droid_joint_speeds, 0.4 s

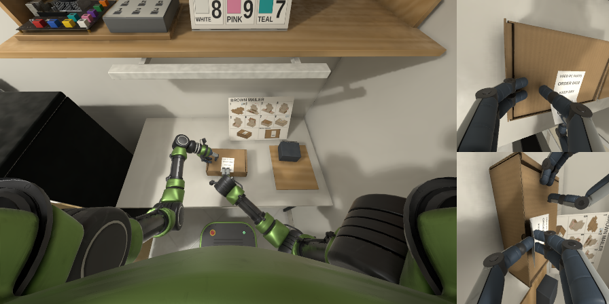R joints -47 -9 103 -11 -84 46, 442 12 100, 82 0 -58, 57 3 82, 0, tips 0 -5 144, 12 8 146, -12 6 147. L joints 2 9 83 60 -93 86, 521 95 98, 4 -34 -94, -6 -94 34, 17, tips 0 18 146, 12 -16 146, -12 -15 146. Torso joints 735. Base. Head 0 60. Camera 97 0 925, 50 0 -87, 0 -100 0

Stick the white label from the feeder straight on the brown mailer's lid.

[0.13, 0.14, 0.02, 0.20, -0.31, -0.06, 1.00, 0.000, 0.000, 0.000, 0.000, 0.000, 0.000, 0.000, 0.000, 0.000, 0.00, 0.00, 0.00, 0.00, 0.00, 0.00, 0.77, 0.000, 0.000, 0.000, 0.000, -0.003, 0.000, 0.000, -0.006, 0.000, 0.000, 0.000, 0.000, 0.000, 0.00, 0.00]
